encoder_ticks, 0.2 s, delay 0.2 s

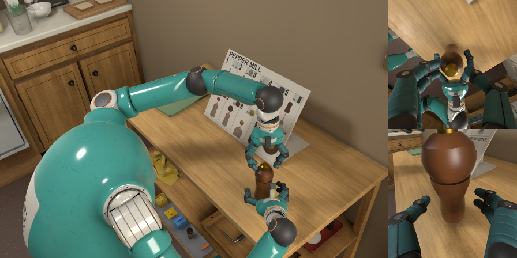R joints 40 38 12 117 93 -78 49, 486 -147 59, 26 89 -37, 96 -28 0, 84, tips 0 -52 146, 12 50 147, -12 50 147. L joints 134 17 -67 62 99 -102 -129, 491 -140 168, -1 -2 -100, 90 -43 0, 45, tips 0 31 146, 12 -31 147, -12 -31 147. Torso joints 349. Base. Camera 92 -820 960, 21 74 -64, 94 -33 -8
2503,2479,2189,3380,3103,1155,2601,84,0,-52,146,12,50,147,-12,50,147,3576,2243,1285,2749,3177,890,577,45,0,31,146,12,-31,147,-12,-31,147,349,0,0,2048

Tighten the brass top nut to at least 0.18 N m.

2488,2502,2229,3380,3143,1136,2595,85,0,-52,146,12,50,147,-12,51,147,3599,2254,1304,2750,3191,861,582,45,0,33,145,12,-31,147,-12,-31,147,349,0,0,2048
